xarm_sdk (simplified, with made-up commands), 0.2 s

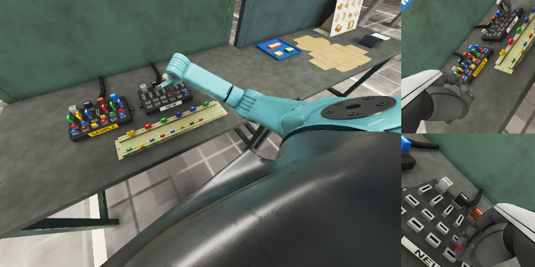R 616 -248 80, 7 -2 -100, 98 -16 7, 0, tips 16 39 125, 24 55 125, 6 54 126. L 365 303 238, 0 0 -100, -91 42 0, 0, tips 33 -78 95, 29 -110 121, 6 -40 64. Base. Camera 111 -42 528, 43 -33 -84, -61 -80 0
right.set_servo_cartesian([616.4, -248.4, 80.0, 176.1, 0.3, 80.7])
right.set_gripper_position(4)
right.move_thumb(15.5, 39.2, 124.6)
right.move_index(24.4, 55.2, 124.9)
right.move_middle(6.2, 54.1, 125.7)
left.set_servo_cartesian([365.1, 302.7, 237.8, 180.0, 0.0, -114.9])
left.set_gripper_position(0)
left.move_thumb(32.6, -78.2, 94.7)
left.move_index(28.7, -109.6, 121.3)
left.move_middle(5.6, -39.9, 63.7)
base.move(0.0, 0.0, 0.0)

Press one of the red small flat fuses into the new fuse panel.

right.set_servo_cartesian([619.1, -246.6, 70.0, 175.7, 0.1, 80.6])
right.set_gripper_position(0)
right.move_thumb(16.4, 52.4, 120.2)
right.move_index(22.8, 48.8, 122.4)
right.move_middle(5.5, 47.7, 123.3)
left.set_servo_cartesian([364.8, 302.4, 237.9, 180.0, 0.0, -114.9])
left.move_thumb(32.5, -78.4, 94.7)
left.move_index(28.6, -108.7, 121.3)
left.move_middle(5.5, -40.3, 64.0)
